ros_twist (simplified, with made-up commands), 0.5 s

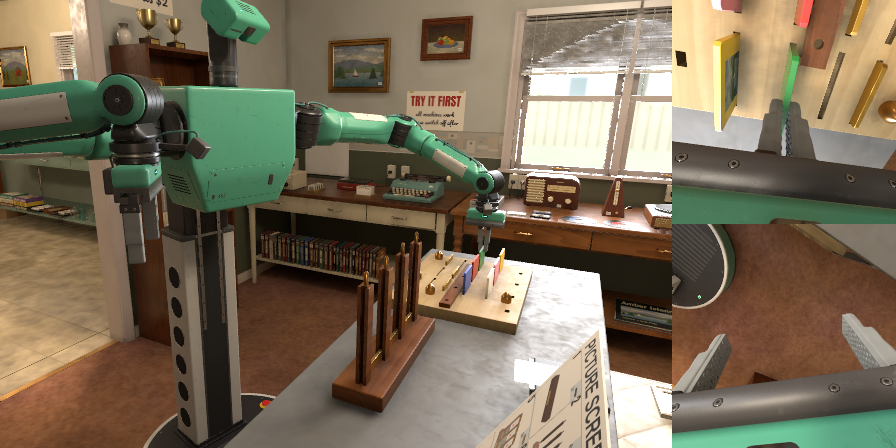R 436 -410 321, 0 0 -100, 82 -58 0, 110. L 493 638 91, 0 -1 -100, -96 -28 0, 5. Base. Camera 1106 -704 527, -66 71 -25, 73 68 1

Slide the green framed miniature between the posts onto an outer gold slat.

right_twist: {linear: {x: 0.000, y: 0.001, z: 0.000}, angular: {x: 0.00, y: 0.00, z: 0.00}}
right_gripper: {position: 0.110}
left_twist: {linear: {x: 0.001, y: -0.004, z: 0.053}, angular: {x: 0.00, y: 0.00, z: 0.00}}
left_gripper: {position: 0.000}
cmd_vel: {linear: {x: 0.000, y: 0.000}, angular: {z: 0.000}}
